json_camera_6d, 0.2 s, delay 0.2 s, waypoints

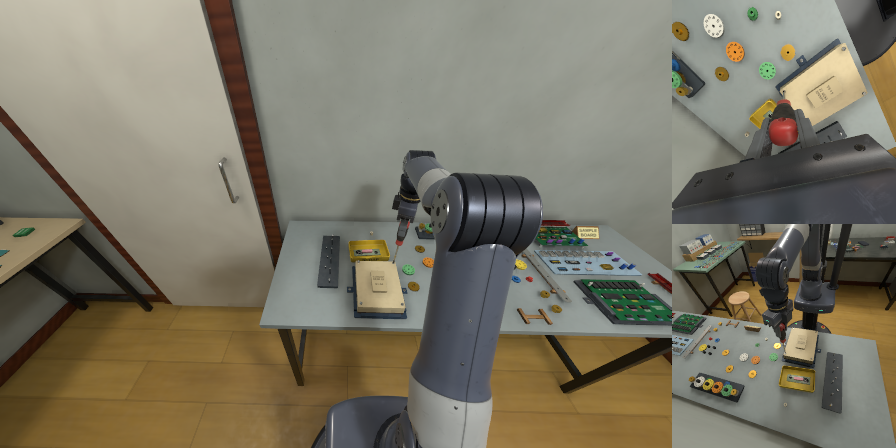R 217 15 727, 0 76 65, -37 61 -71, 33. Base. Camera 1505, 0 -77 -64
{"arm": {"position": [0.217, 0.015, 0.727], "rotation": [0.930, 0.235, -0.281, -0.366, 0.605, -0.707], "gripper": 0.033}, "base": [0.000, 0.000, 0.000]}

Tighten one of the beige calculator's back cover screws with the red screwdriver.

{"arm": {"position": [0.215, 0.019, 0.728], "rotation": [0.137, 0.638, -0.758, -0.991, 0.090, -0.103], "gripper": 0.023}, "base": [0.000, 0.000, 0.001]}
